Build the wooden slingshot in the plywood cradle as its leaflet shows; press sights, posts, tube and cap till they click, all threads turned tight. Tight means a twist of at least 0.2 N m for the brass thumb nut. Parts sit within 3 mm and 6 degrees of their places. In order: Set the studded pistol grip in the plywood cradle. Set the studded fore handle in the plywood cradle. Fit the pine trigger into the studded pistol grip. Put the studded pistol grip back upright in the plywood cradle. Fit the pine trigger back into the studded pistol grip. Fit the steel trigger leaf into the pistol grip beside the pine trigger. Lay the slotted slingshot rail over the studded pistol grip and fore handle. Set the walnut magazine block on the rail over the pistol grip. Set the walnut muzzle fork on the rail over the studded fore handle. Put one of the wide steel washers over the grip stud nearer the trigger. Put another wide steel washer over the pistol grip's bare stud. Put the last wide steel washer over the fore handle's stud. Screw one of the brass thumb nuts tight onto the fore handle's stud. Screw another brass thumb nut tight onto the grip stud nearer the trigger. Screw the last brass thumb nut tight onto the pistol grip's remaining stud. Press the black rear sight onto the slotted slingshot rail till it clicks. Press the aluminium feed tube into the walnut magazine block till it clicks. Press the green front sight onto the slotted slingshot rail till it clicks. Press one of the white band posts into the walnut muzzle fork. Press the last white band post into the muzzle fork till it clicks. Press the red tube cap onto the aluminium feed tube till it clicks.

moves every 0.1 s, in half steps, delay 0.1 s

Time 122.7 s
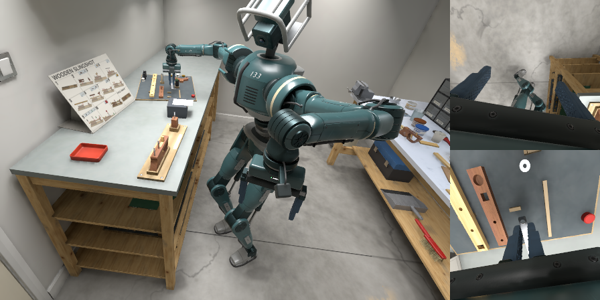C535 R430651632500600500596500528011e505591628 L534609348500600500406500535110e601562381

R510466368499442498500e497502499
R511476367499440498500
R511484363499440498500
R513490362499440498500
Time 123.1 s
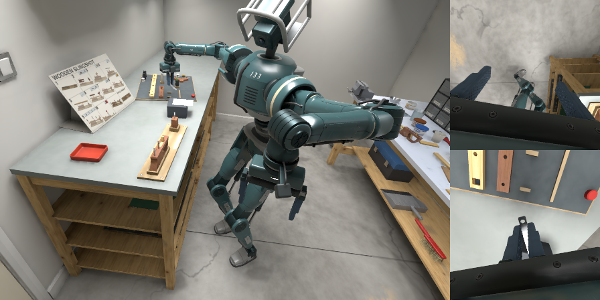C535 R432644605500600501576500565011e503590627 L534609348500600500406500535110e601562381

R511492363499440498500
R509490364499442498500
R511490363497442499500
R511490363497442499500
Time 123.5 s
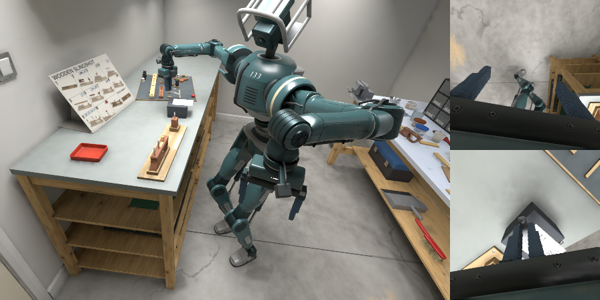C535 R434642576500600501542499591011e490587623 L534609348500600500406500535110e601562381

R510490366500442500500
R510490366500442500500e411470441
R510490366498442501500e411466430
R510488366497442499500e413468421
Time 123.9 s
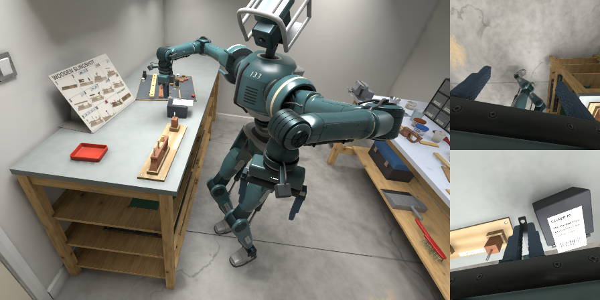C535 R436640548500600501500499600011e471581611 L534609348500600500406500535110e601562381

R511490367499442498500e417472408
R510490366500442500500e422472397
R509488367498442501500e433478391
R510488366498442501500e442482383
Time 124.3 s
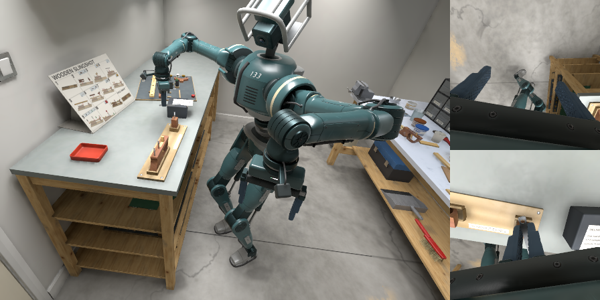C535 R439638519500600501458499591011e455575589 L534609348500600500406500535110e601562381

R509490367498442501500e452486377
R510490366500442500500
R510488366499442498500
R511490367498442501500
